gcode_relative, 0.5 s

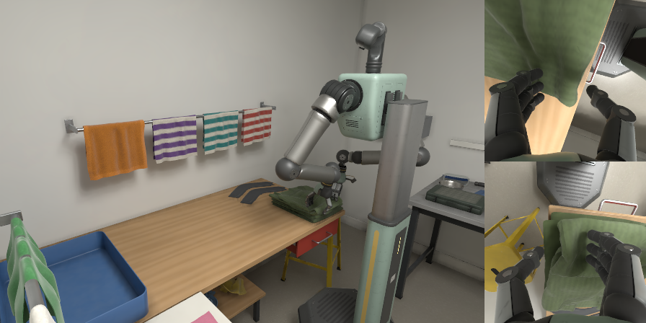R 234 -121 861, 2 13 -99, -20 97 13, 69, tips 0 -44 145, 23 42 147, 0 42 147, -23 42 147. L 214 84 861, 26 2 -97, -96 -11 -26, 70, tips 0 44 145, 23 -43 147, 0 -43 147, -23 -43 147. Base. Camera -581 1300 1550, 72 -63 -30, -65 -76 1

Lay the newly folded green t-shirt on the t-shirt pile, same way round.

T1 G91 G1 X0.0 Y-0.9 Z5.4 A0.3 B0.4 C-3.0 S69.8
T2 G91 G1 X-0.1 Y-0.8 Z7.3 A0.0 B0.0 C0.0 S70.4
